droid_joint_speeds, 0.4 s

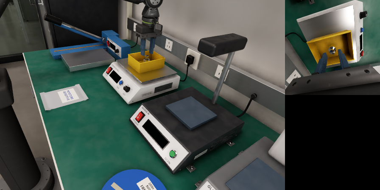R joints -73 54 47 0 79 73, 229 676 162, 0 0 -100, 0 -100 0, 36. Camera 882 203 484, -66 48 -57, 54 84 7

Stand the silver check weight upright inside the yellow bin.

[0.00, -0.35, 0.28, 0.00, 0.07, 0.00, 0.67]
